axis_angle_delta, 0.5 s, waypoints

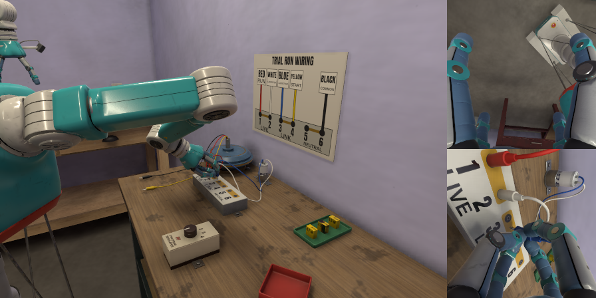R 383 -528 84, 35 -66 -67, -46 -74 49, 1, tips 0 -1 121, 12 0 122, 0 13 122, -7 0 123. L 397 137 371, 0 0 -100, 0 -100 0, 126, tips 0 73 123, 73 0 123, 0 -73 123, -73 0 123. Base. Camera -414 -681 443, 93 14 -33, 14 -99 -1

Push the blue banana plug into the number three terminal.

right position: 0.9 -0.2 -0.7; rotation: -0.91 -0.40 -0.01 1.7; gripper: 0.0; thumb: 0.0 1.7 -1.3; index: -2.3 0.1 -1.6; middle: 0.0 -2.5 -1.7; ring: 2.8 0.0 -2.2
left position: 0.0 0.0 0.0
base: 0.0 0.0 0.0
